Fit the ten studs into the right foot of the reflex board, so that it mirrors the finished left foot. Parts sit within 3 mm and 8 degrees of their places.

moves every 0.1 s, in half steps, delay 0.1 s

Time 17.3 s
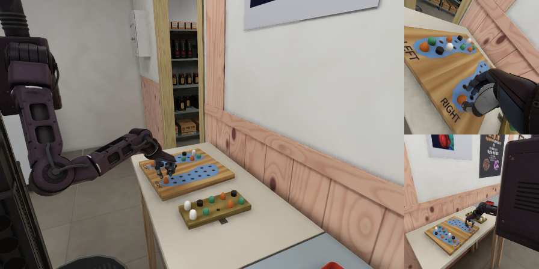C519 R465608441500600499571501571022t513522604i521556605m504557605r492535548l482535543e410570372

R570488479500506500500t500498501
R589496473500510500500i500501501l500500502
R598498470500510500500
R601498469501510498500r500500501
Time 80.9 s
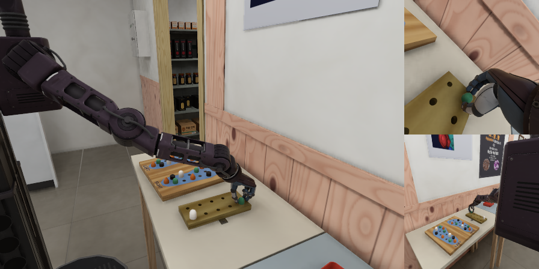C519 R533615410500600500588500547020t513523604i520555605m505556605r492533555l482533550e451547396

Rt499503500i500495500m500496500
R497498501i500495500m500496500
Rt500498500m500495500
Rt501504499i499498499m500499499
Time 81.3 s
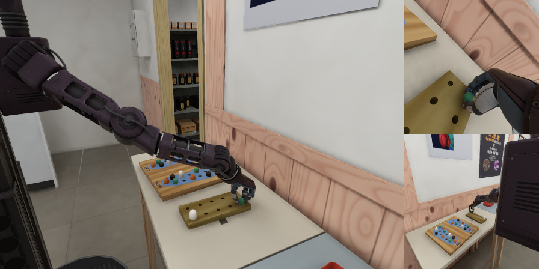C519 R533616410500600500588500547015t512524604i520551606m505552605r492533555l482533550e451547397

Rt502511497i499496498m500496498r500501498l500500498
R496496500t502514497i499495498r500500497
R497486501i499495498l501500498
R497472501t501512497i499494498m500494498r500500498l501501498
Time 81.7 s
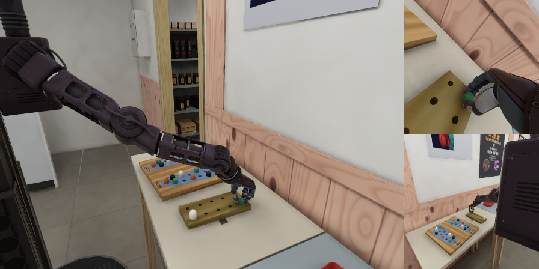C519 R533616410500600500588500547013t513525604i520550605m505552605r492534554l482533549e451547396

R494452504i498493498r500500498
R492438510500498500500t501512496m499493497r500500498l500500498
R485444531500494500500t501513496i498492498r500500498l500500498
R479462552500490500500t501515495i499491497m499492496r500500498
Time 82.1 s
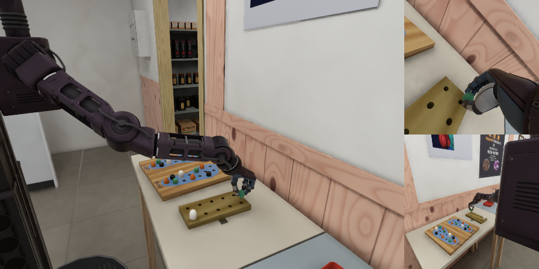C519 R532606412500600500588500547012t513526604i520550605m505552605r492534551l482533546e448548387

R470482576500484500500t501516495r500500498l500500498
R464494593500480500500t501517494i498490496m500491496r500501498
R461498601500480500500i498491497l500501498
R460498603500480500500
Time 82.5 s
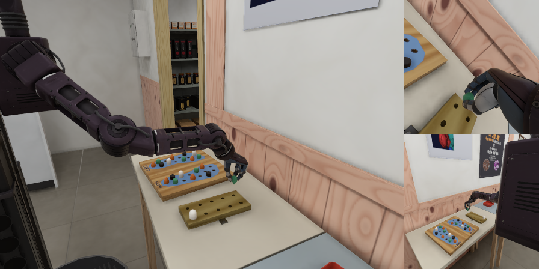C519 R526602428500600499582500557012t513526604i520549605m504551605r492534549l482533544e446552389

R460498604502478501500
R458500604502478501500r499501499l500501499
R458500602500480500500e504506542
R460502603500482500500
